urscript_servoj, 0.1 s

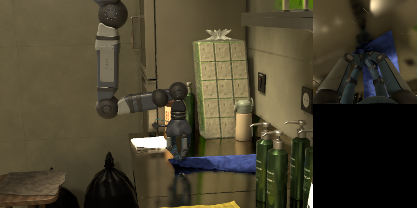R joints 78 -11 121 1 -110 -30, 48 -224 841, 1 1 -100, 65 -76 0, 1, tips 0 -8 147, 9 0 147, 0 9 147, -9 2 147. Torso joints 449. Base. Camera -1540 -535 1369, 95 24 -20, 24 -97 -3
servoj([1.3611, -0.1986, 2.1052, 0.0236, -1.9114, -0.5157])
rq_move(253)
set_thumb([0.000, -0.008, 0.147])
set_index([0.009, 0.000, 0.147])
set_middle([0.000, 0.009, 0.147])
set_ring([-0.009, 0.002, 0.147])
set_torso([0.449])
set_base([0.000, 0.000, 0.0000])

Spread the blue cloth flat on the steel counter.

servoj([1.3676, -0.1988, 2.1088, 0.0132, -1.9160, -0.5128])
rq_move(255)
set_thumb([0.000, 0.029, 0.116])
set_index([-0.037, 0.000, 0.098])
set_middle([0.000, -0.037, 0.099])
set_ring([0.039, 0.000, 0.097])
